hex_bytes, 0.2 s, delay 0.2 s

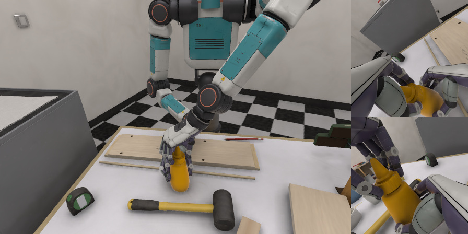R -16 496 475, 21 42 -88, -97 0 -23, 55, tips 15 12 122, 20 81 124, 4 82 123, -12 84 120, -28 80 106. L -17 417 477, -1 100 0, 100 1 3, 35, tips 16 -20 122, 21 -69 123, 4 -70 122, -13 -63 120, -28 -66 108. Camera 555, -3 50 86, 100 5 0

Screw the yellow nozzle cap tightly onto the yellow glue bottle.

8008018008008008009128008008008008008008008008008008008008008008008018077FF7FC8038A8C91800800800800800800800800800800800800800800800
